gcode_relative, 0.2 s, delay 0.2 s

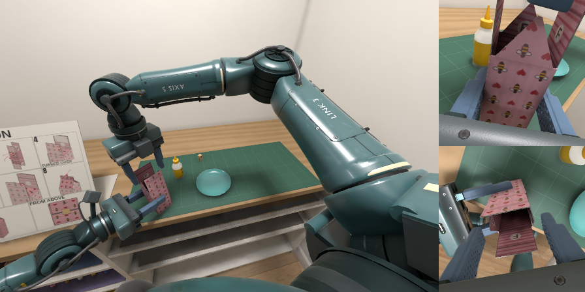R 445 0 962, 0 0 -100, 41 -91 0, 66. L 443 5 866, 40 -90 -17, -91 -41 0, 51. Base. Camera 106 -41 1251, 72 -38 -59, -47 -89 0

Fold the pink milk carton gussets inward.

T1 G91 G1 X-0.6 Y1.9 Z-2.0 A0.4 B-0.2 C0.0 S29.6
T2 G91 G1 X0.0 Y0.0 Z0.0 A0.0 B0.0 C0.0 S49.7
